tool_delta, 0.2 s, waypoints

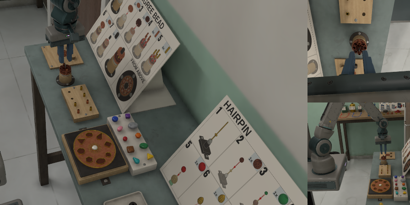R -158 891 1064, 0 100 0, -86 0 -51, 16. Base. Camera 984, 10 70 71, 99 -15 0

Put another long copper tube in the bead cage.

R525499491500500469500 B500500500
